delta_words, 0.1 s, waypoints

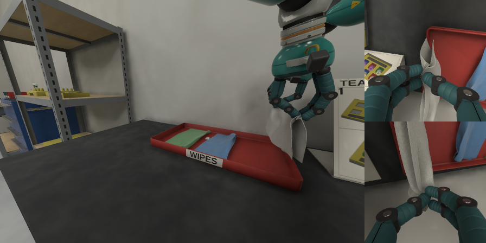R 355 49 446, 7 90 42, -85 -17 51, 0, tips 0 -1 143, 12 8 147, -12 11 145. L 268 53 278, 29 95 11, -85 20 49, 0, tips 0 4 142, 12 -12 146, -12 -12 146. Base. Head 5 15. Camera 234, 0 26 97, 100 0 0

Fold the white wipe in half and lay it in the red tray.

R down 2 away 1t500518489i500481491m500487494 L down 1 away 1t500485492i500514493m500516493 B499501500 E498500
